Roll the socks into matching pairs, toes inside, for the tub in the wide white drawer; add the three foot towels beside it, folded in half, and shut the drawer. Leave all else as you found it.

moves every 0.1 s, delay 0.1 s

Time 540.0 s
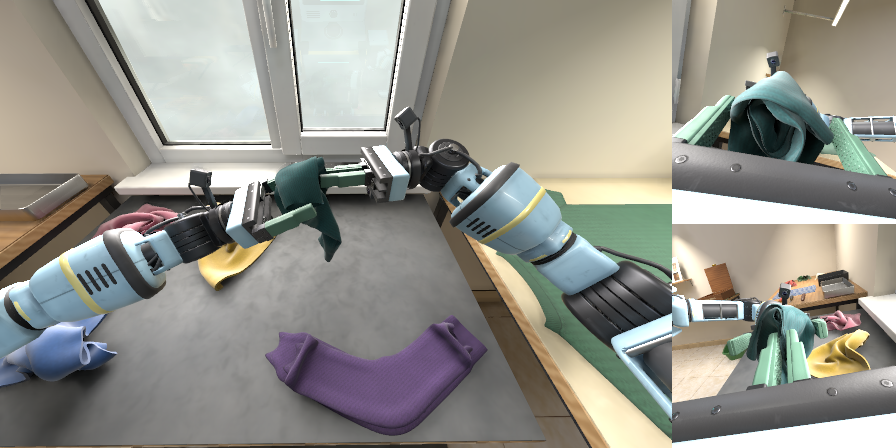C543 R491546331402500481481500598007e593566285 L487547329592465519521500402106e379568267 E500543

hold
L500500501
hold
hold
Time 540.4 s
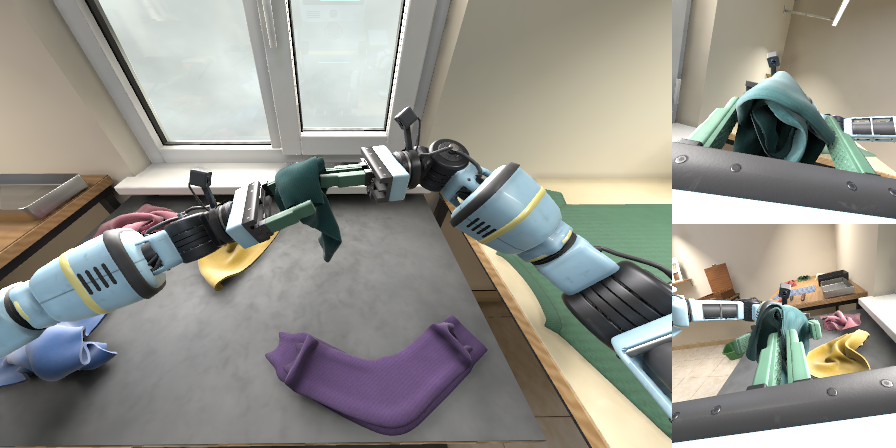C543 R491546331402500481481500598007e593566285 L487547330592465519521500402090e380568267 E500543

L500500500500500500482
hold
hold
hold
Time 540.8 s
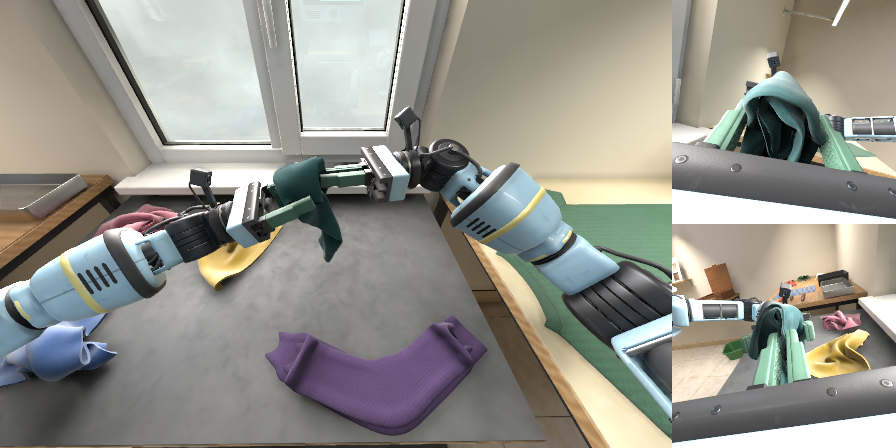C543 R491546331402500481481500598007e593566285 L487547330592465519521500402072e380568267 E500543

L500500500500500500490
L499500501500500500490
L499500501500500500494
hold
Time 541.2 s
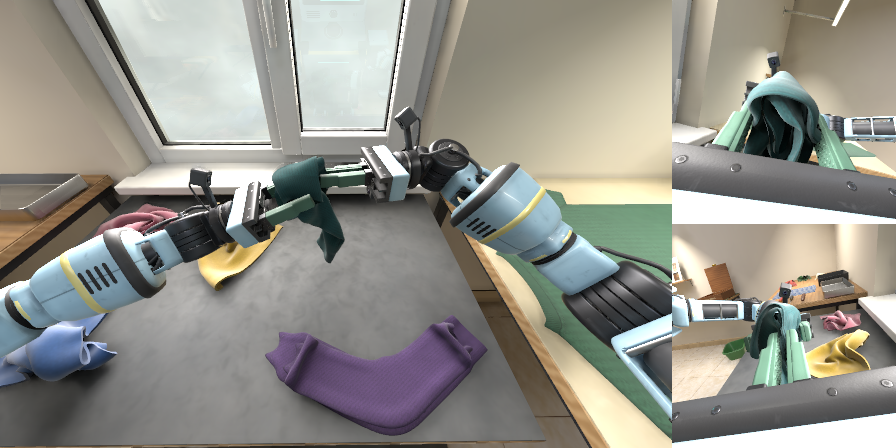C543 R491546331402500481481500598007e593566285 L487547330592465519521500402062e380568267 E500543

hold
L500500500500500500497
hold
hold
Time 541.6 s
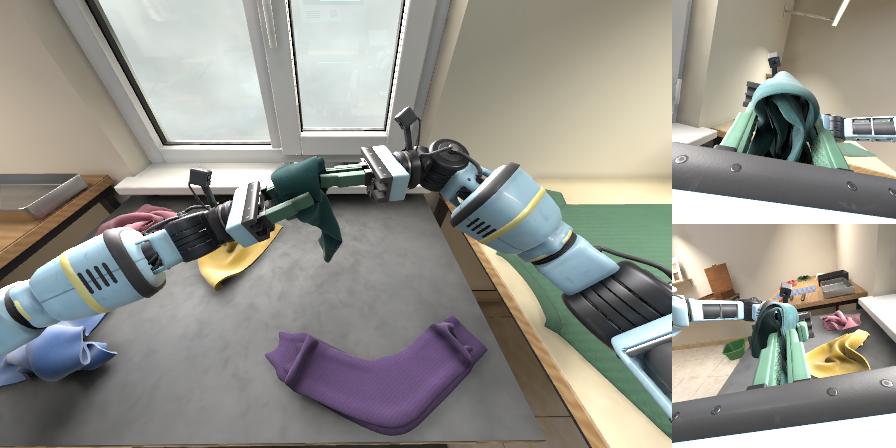C543 R491546331402500481481500598007e593566285 L486547330592465519521500402053e379567267 E500543

L500500500500500500490
L500500501500500500490
L500500501500500500497
hold
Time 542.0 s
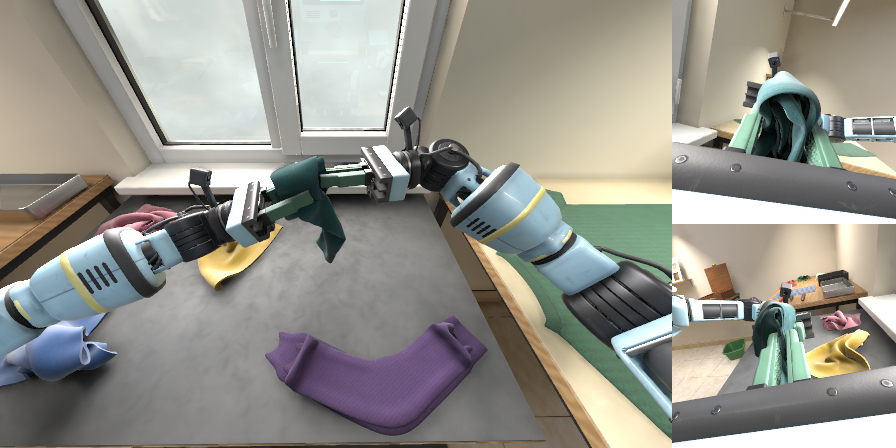C543 R491546331402500481481500598007e593566285 L486547330592465519521499402043e380567267 E500543

hold
hold
L500500500500500500490
hold
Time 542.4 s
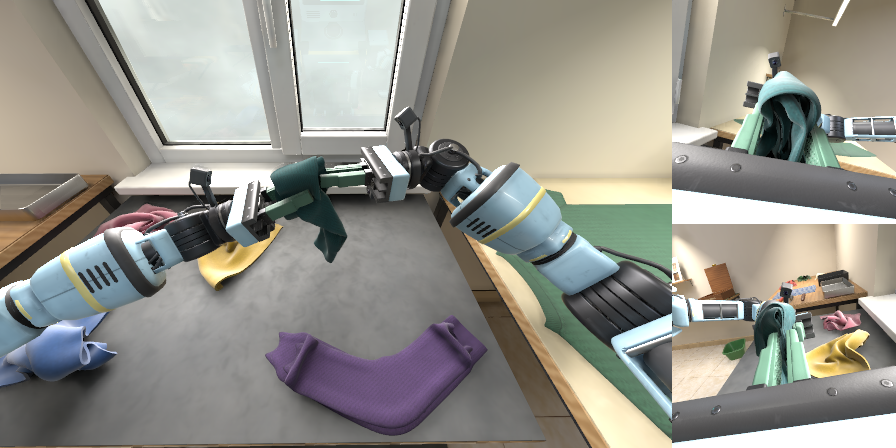C543 R491546331402500481481500598007e593566285 L486547330592465519521500402033e380567267 E500543

L500500501
hold
hold
L500500500500500500490
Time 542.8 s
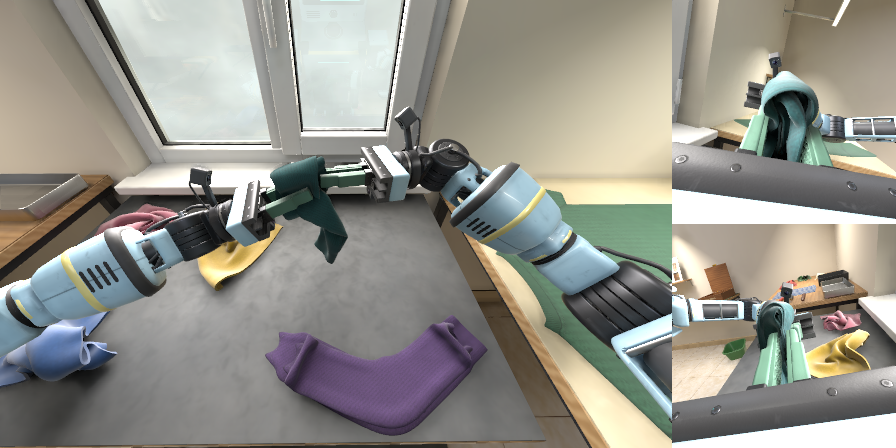C543 R491546331402500481481500598007e593566285 L486547330592465519521499402030e380567267 E500543

hold
hold
hold
L501500500500500500490
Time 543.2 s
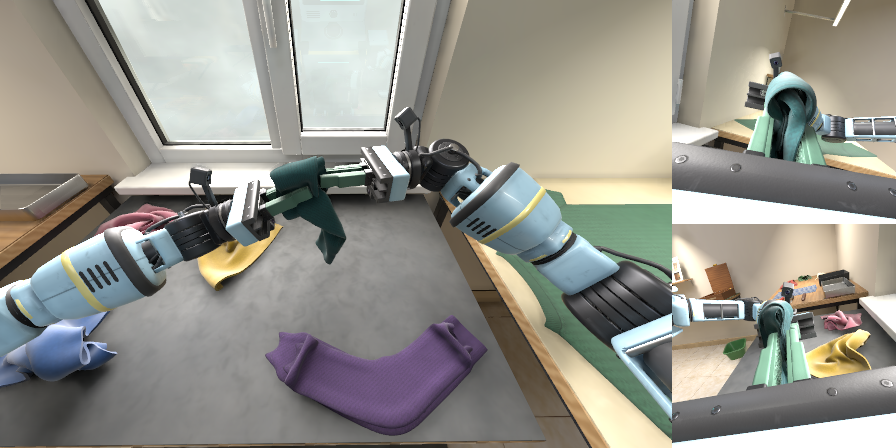C543 R491546331402500481481500598007e593566285 L486547331592465520521499402020e380567267 E500543

L501500500500500500490
L501500499501500500493
L501500498501500500493
L501500498500501500494
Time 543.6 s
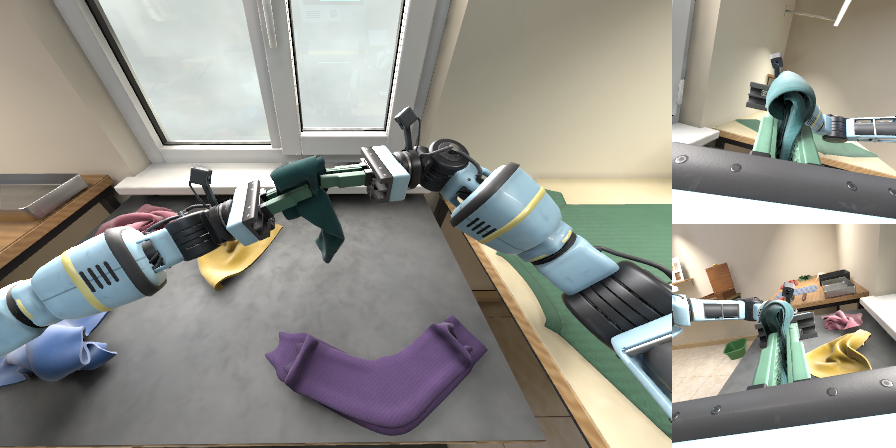C543 R491546331402500480480500598007e593566285 L486547331591465520522500402012e380568267 E500543

L501500498500501500494
L501500498500501500494
hold
hold
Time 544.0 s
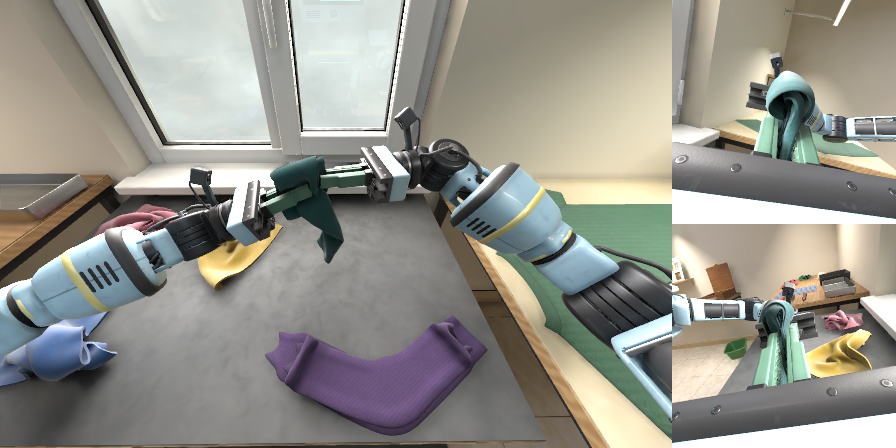C543 R491546331402500480480500598007e593566285 L486547331592465520521500402012e380568267 E500543

hold
hold
hold
R500500500500500500500
hold
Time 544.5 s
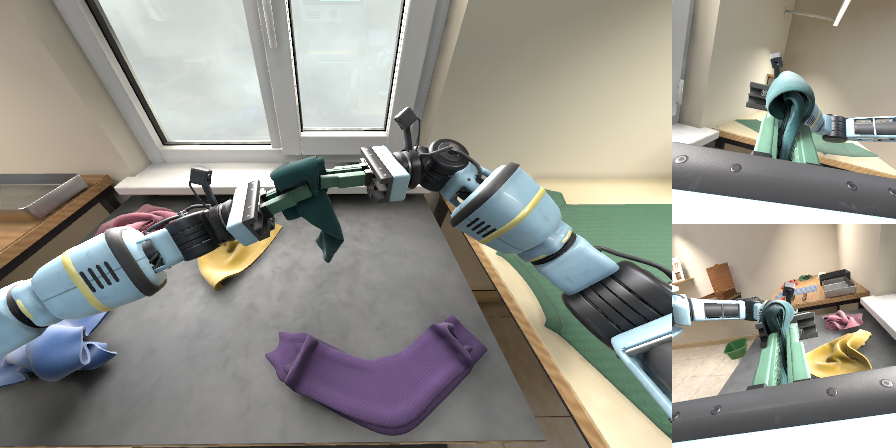C543 R491546331402500480480500598007e593566285 L486547331592465520521500402012e380568267 E500543

hold
hold
hold
R500500500500500500500
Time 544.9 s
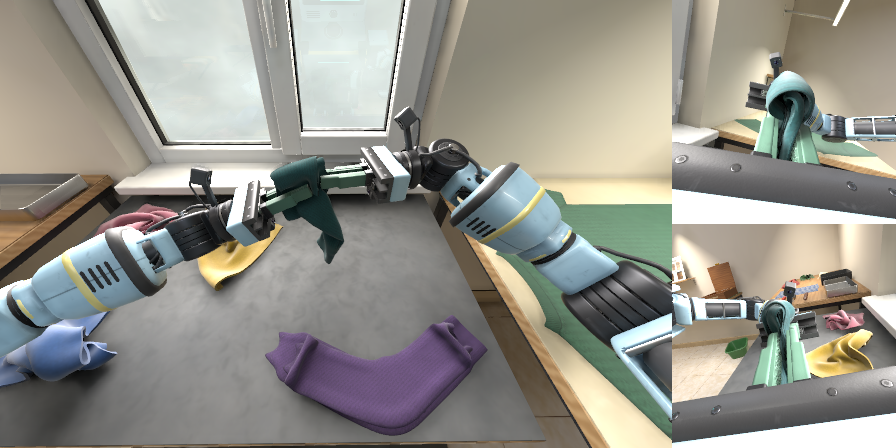C543 R491546331402500479479500598007e593566285 L486547331592465520521500402012e380568267 E500543

hold
hold
hold
R500500501500501500512
hold
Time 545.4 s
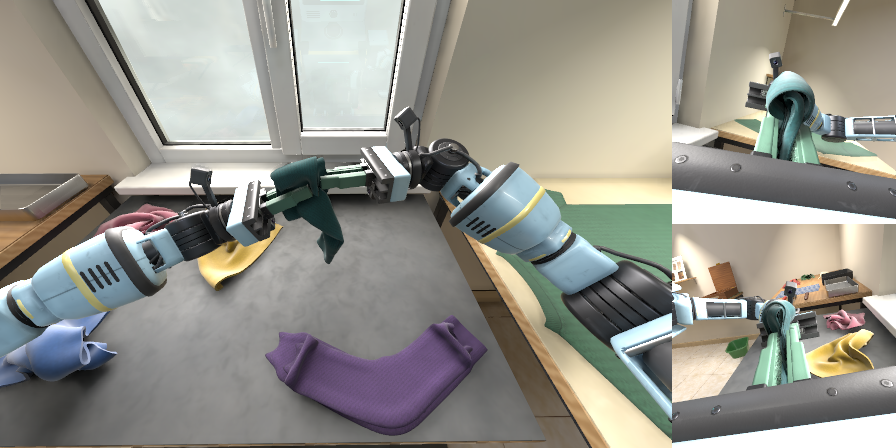C543 R492546331402500479479500598007e593566285 L486547330592465519521500402012e380568268 E500543

L500500500
R499500500500500500500
R500500500500500500510
R501500502500501500500
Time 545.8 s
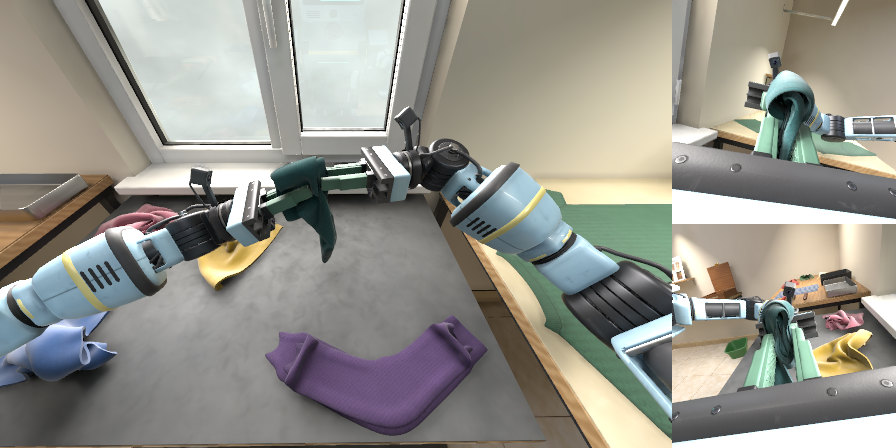C543 R491546331402500479479500598026e593566285 L486547330592465519520500402012e380567268 E500543

R502500503500502500510
R505500503
R510500502500500500520
R516500503
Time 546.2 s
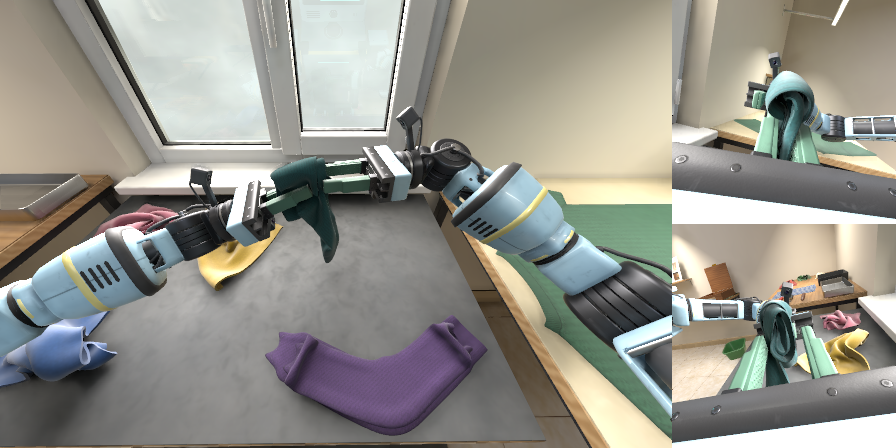C543 R493546332402500481481500598039e594566284 L486547330592465519520500402012e380567268 E500543

R522500504500500500526
R528499505
R530499506500500500516
R525500505
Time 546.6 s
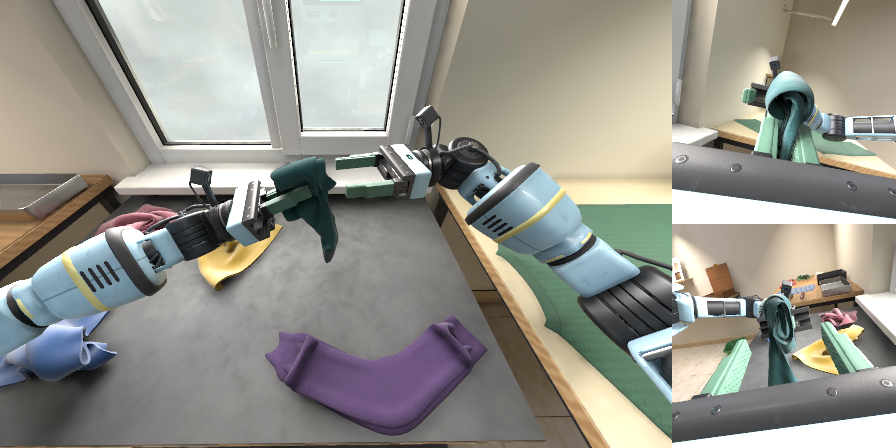C543 R502546333402500481481500598079e599566282 L486547330592465519520500402012e380567268 E500543

R517500503
R507500501
hold
hold
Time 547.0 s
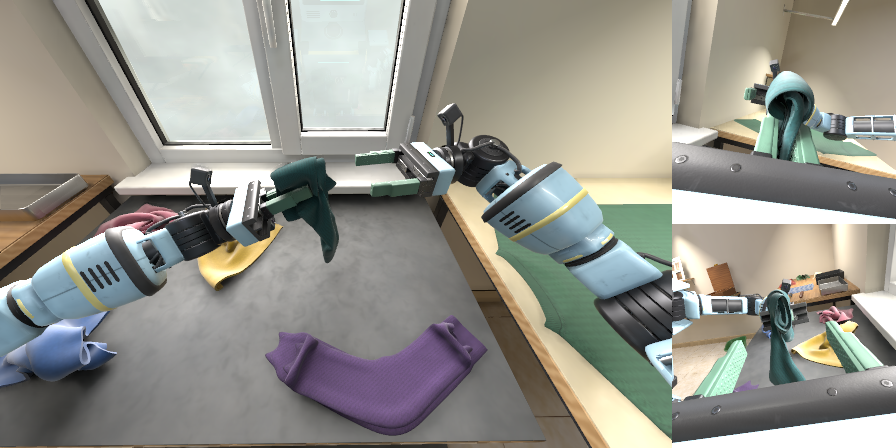C543 R510546335402500481481500598089e602565281 L486547330592465519520500402012e380567268 E500543

R500500500
hold
hold
hold
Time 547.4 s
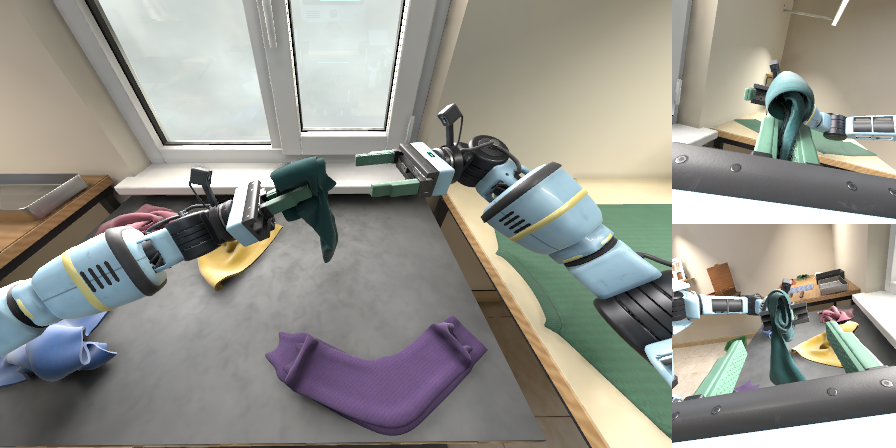C543 R510546335402500481481500598089e602565281 L486547330592465519520500402012e380567268 E500543

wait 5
L500500500496501499500
L500500500492502498500
L500500500488504498500
L500500500484506497500
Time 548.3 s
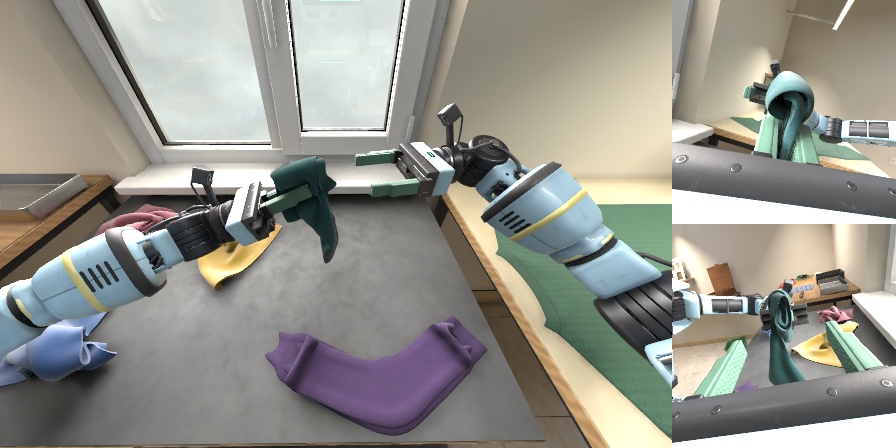C543 R510546335402500481481500598089e602565281 L486547330592465519517489402012e380567268 E500543

L500499501483506497500
L500500501483506497500
L500500500483506497500
L500500500482506496500
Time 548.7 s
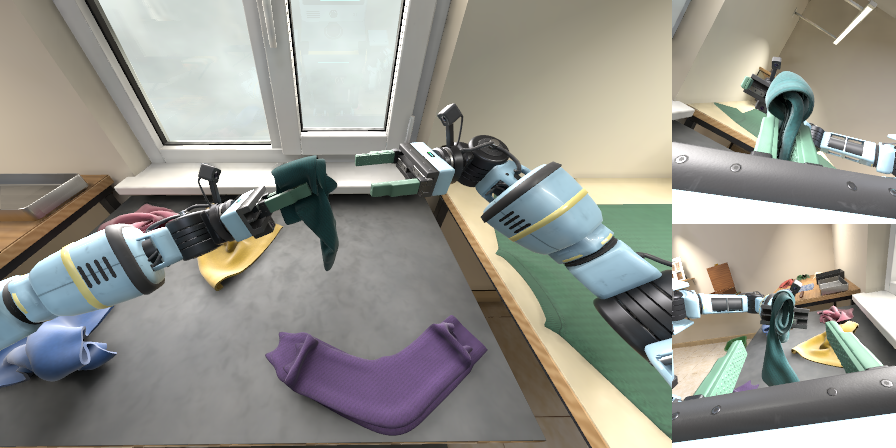C543 R510546335402500481481500598089e602565281 L486547331592465519508467406012e379565268 E500543

L500500500482506496500
L499500500483506497500e498491502
L500500500483507497500
L500500500483507497500
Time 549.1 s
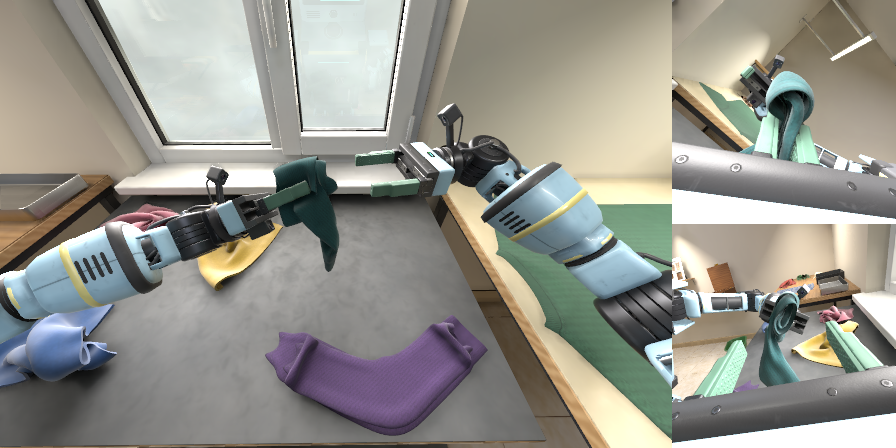C543 R510546335402500481481500598089e602565281 L486547330592465520495441419012e379562269 E500543

L500500500483506497500
L500500500483506497500
L500499500483506496500
L500500500483506496500
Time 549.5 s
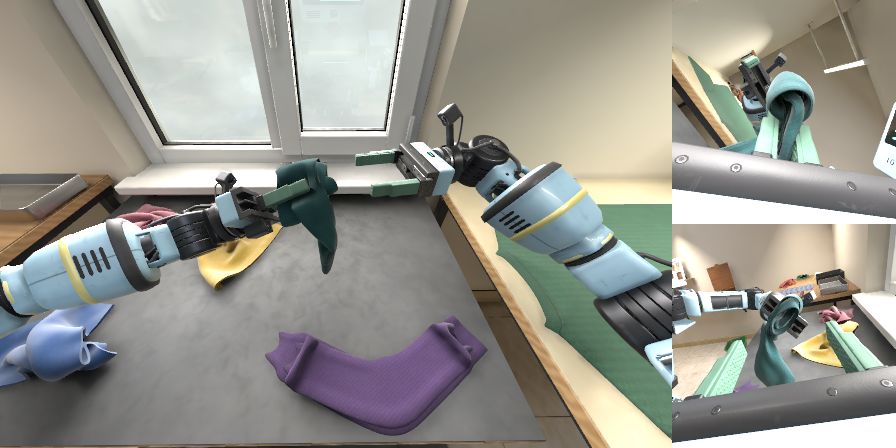C543 R510546335402500481481500598089e602565281 L486546330592465519486426435012e378560269 E500543

L500500500483507497500e499491502
L500500500483507497500
L500500500483506497500
L500501500482506497500
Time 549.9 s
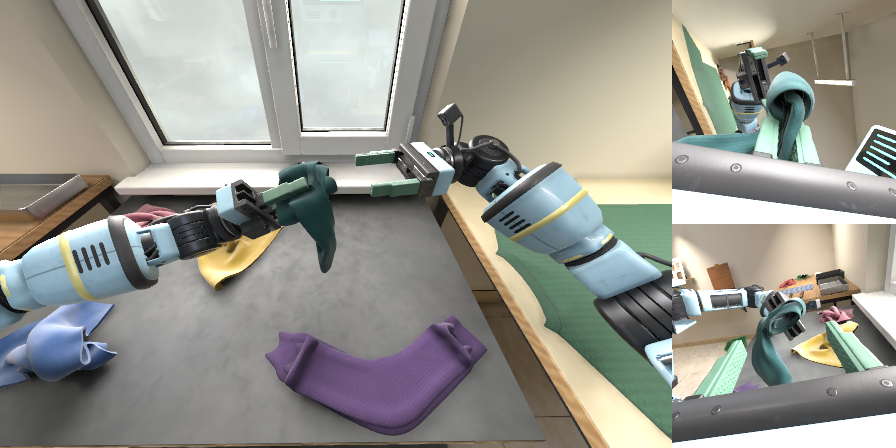C543 R510546335402500481481500598089e602565281 L486547330592465520475412460012e378557270 E500543

L500500500482506497500
L500500500483507496500
L500499500483507496500e501493503
L500500500483506497500
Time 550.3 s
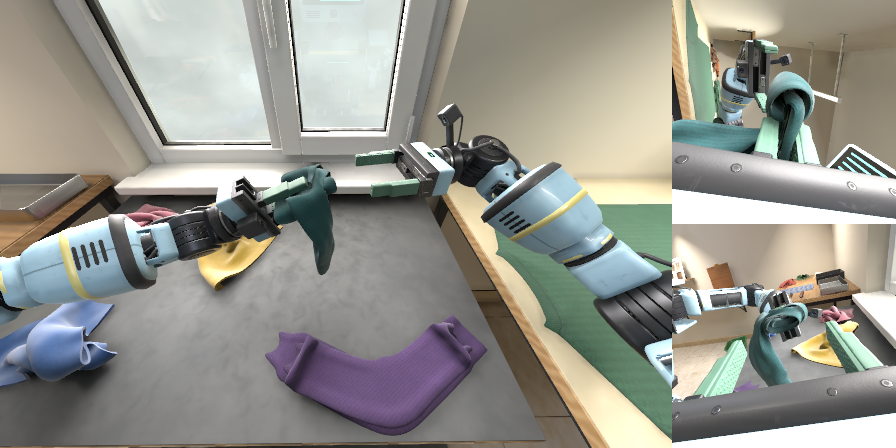C543 R510546335402500481481500598089e602565281 L486547331592465519467407484012e378556271 E500543

L500500500483506497500
L500500500483507497500
L500500500483507497500
L500500500483506497500e500492502
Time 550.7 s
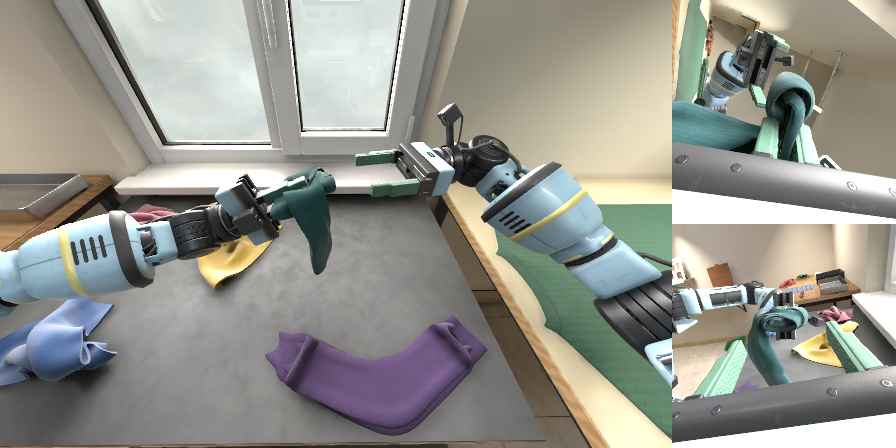C543 R510546335402500481481500598089e602565281 L486547330592465519463408511012e378553271 E500543

L500500500483506496500
L500500500483506496500
L500500500482507497500
L500500500482507497500
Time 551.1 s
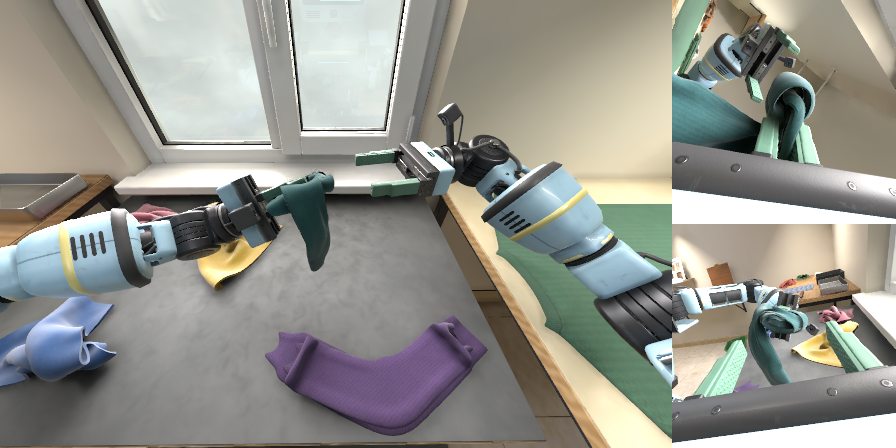C543 R510546335402500481481500598089e602565281 L486546330591465520460416537012e378550272 E500543

L500500500483506497500
L500500500483506497500
L500500500483507496500e501492502
L500500500483507496500
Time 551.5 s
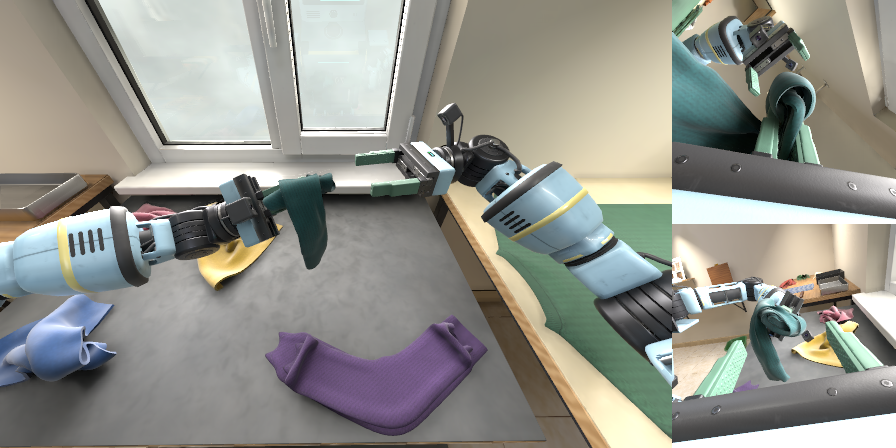C543 R510546335402500481481500598089e602565281 L486547330592465520461434564012e378547273 E500543

L500500500483506497500
L500500500483506497500
L500499500483506497500
L500500500483506497500
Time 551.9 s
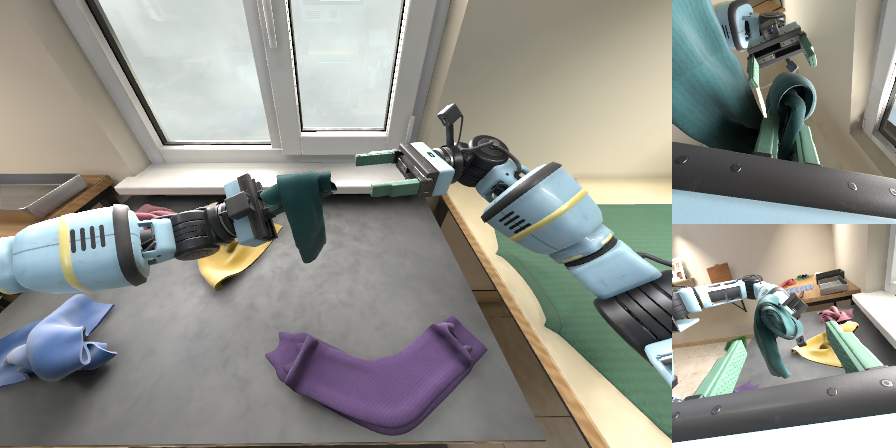C543 R510546335402500481481500598089e602565281 L486547331592465520464452580012e379546273 E500543

L500501500486505497500
L500500500491504498500
L500500500495503499500
L500500500
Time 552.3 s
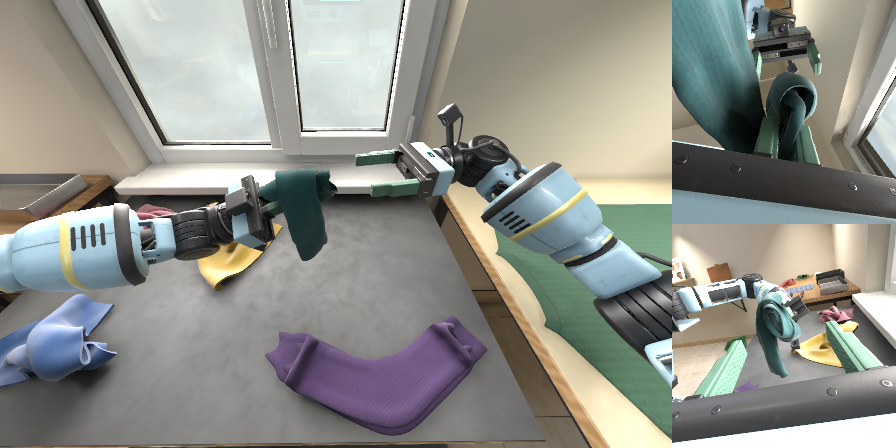C543 R510546335402500481481500598089e602565281 L486547330592465520469468589012e379545273 E500543

hold
hold
hold
hold
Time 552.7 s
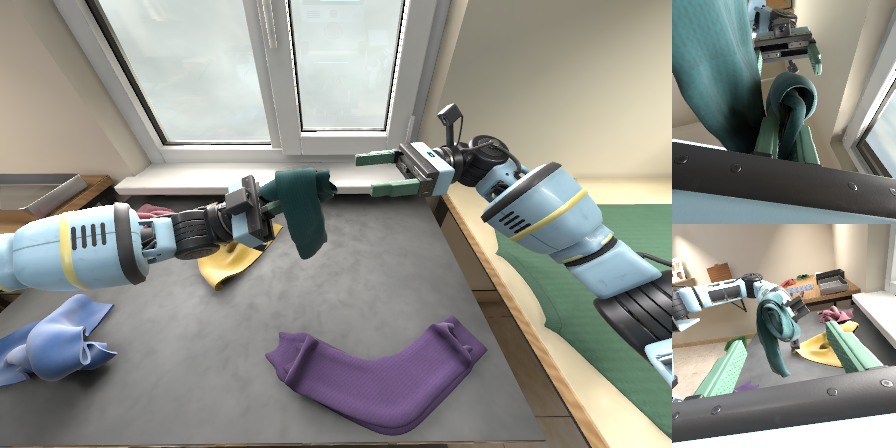C543 R510546335402500481481500598089e602565281 L486547330592465519469468590012e379545273 E500543

hold
hold
hold
hold
hold
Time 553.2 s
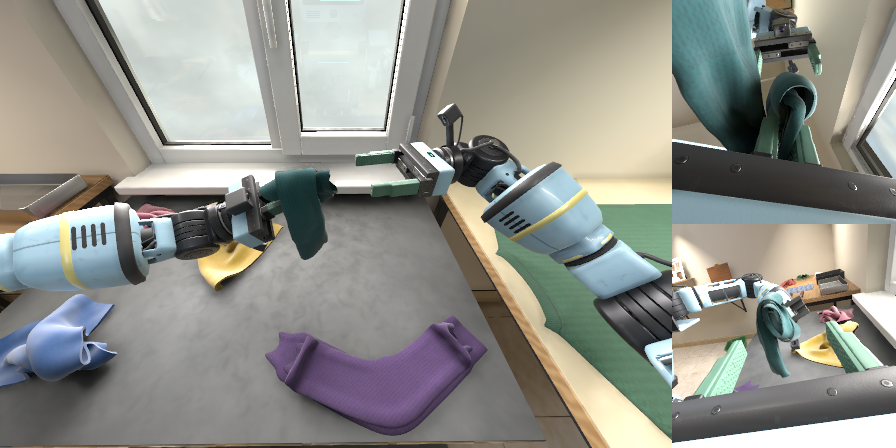C543 R510546335402500481481500598089e602565281 L486547330592465519469468590012e379545273 E500543

hold
L500500500496501499500
L500500500492503498500
L500500500487505497500e502495502
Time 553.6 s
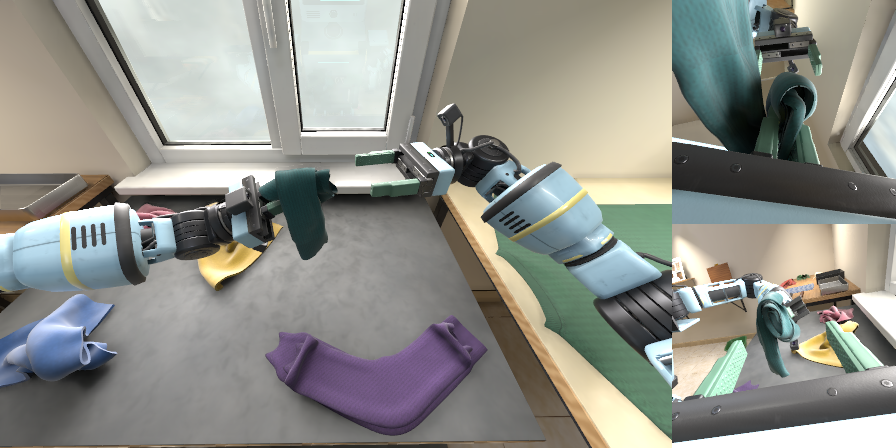C543 R510546335402500481481500598089e602565281 L486547330592465520470472591012e379545273 E500543

L500499500484506497500
L500500500483506497500
L500500500483506497500
L500500500483507497500
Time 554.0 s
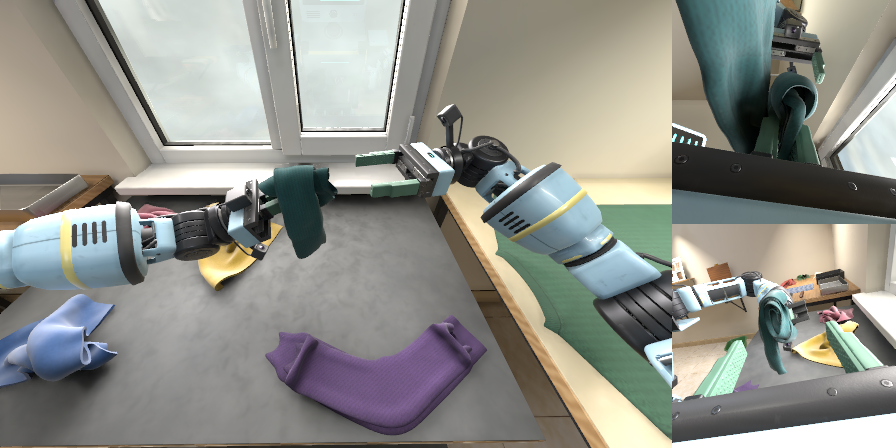C543 R510546335402500481481500598089e602565281 L486547331592465520478498598012e379543274 E500543

L500500500483507496500
L500500500483506496500e503493503
L500500500482506497500
L501500499483507497500
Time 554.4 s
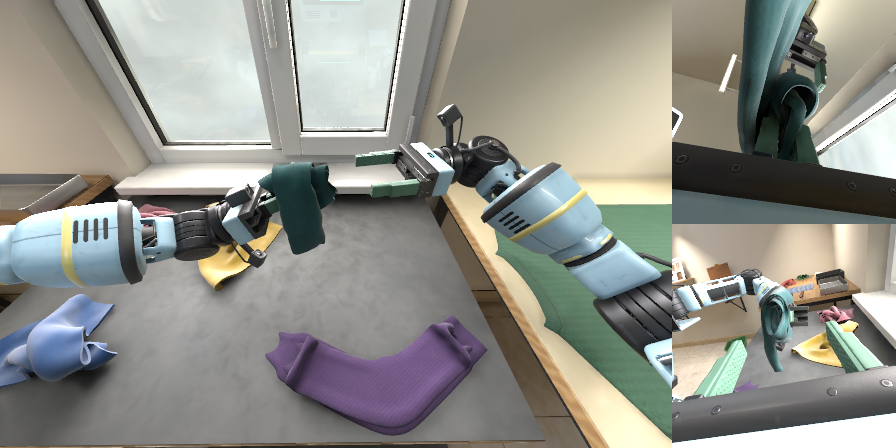C543 R510546335402500481481500598089e602565281 L486547331592465520488524596012e380540275 E500543

L500500500483507496500
L500500500483506496500
L500500500483506497500
L500500500483507497500
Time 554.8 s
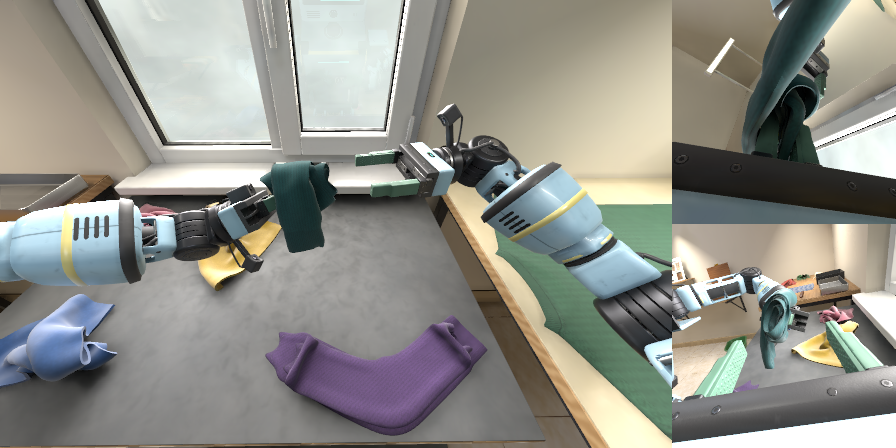C543 R510546335402500481481500598089e602565281 L486547330591465520498545589012e380539275 E500543

L500500500483507497500
L500500500483506497500
L500500500482506496500e501494501
L500500500482506496500
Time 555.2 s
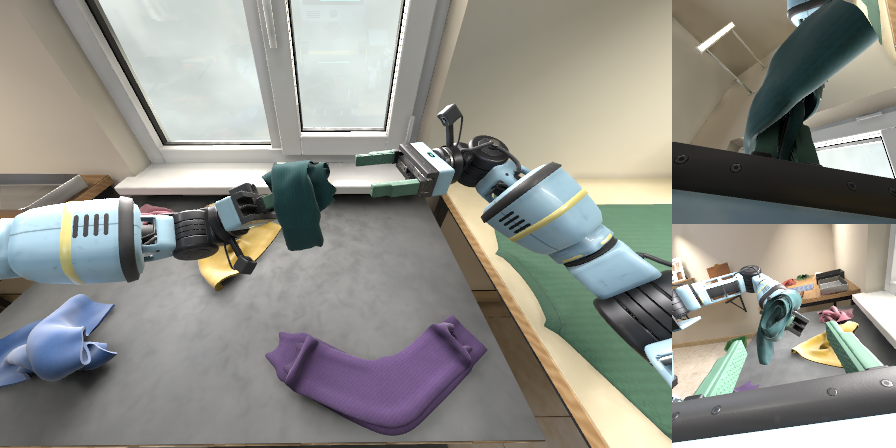C543 R510546335402500481481500598089e602565281 L486547330592465520509566574011e381537275 E500543

L500499500483507497500
L500500500483507497500
L500500500483506496500
L500500500483506496500
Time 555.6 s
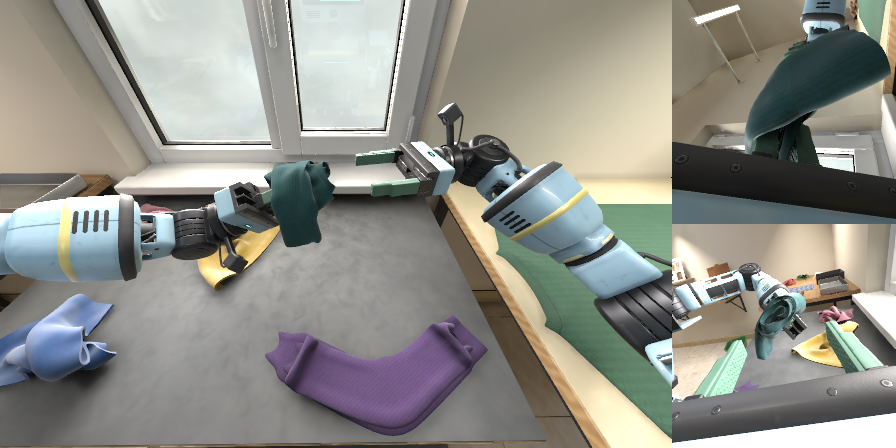C543 R510546335402500481481500598089e602565281 L486546330592465520520582553011e381535276 E500543

L500500500483507497500
L500500500483507497500e503493502
L500500500483506496500
L500500500483506496500
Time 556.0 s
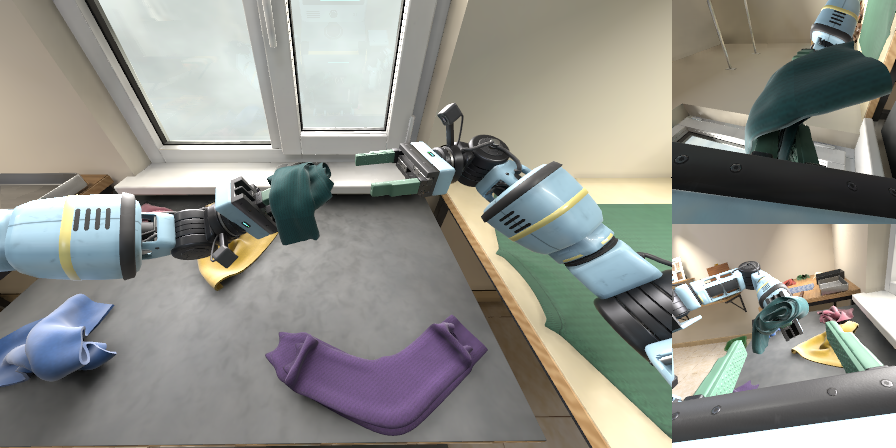C543 R510546335402500481481500598089e602565281 L486546330592465520530592525011e382533276 E500543

L500500500483506497500
L500500500483506497500
L500500500483506497500
L500500500483507496500e502494501
